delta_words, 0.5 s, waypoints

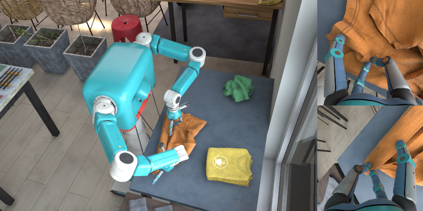R -156 1329 773, -54 82 19, 78 57 -26, 0, tips 0 -6 125, 75 0 122, 0 5 128, -85 0 117. L -63 1341 1064, -1 100 -1, 94 1 -34, 0, tips 0 9 122, 75 0 122, 0 -4 125, -85 0 117. Base. Camera 1369, -9 74 67, 99 12 0

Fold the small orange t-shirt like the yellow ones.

Rt500535468i500500500m500449448r500500500 L left 4 down 1 away 2 tipaway 0t500499496i513500493m500506490r495500496 B500500500
